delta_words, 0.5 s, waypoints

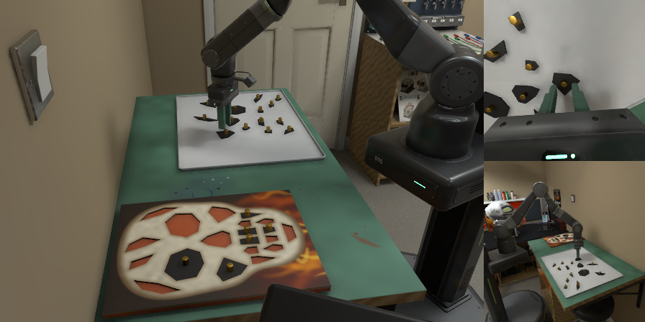R -54 526 1115, 0 100 0, -39 0 -92, 27. Base. Camera 571, 0 51 86, 100 0 0

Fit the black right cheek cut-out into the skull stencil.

R down 15 B500500500
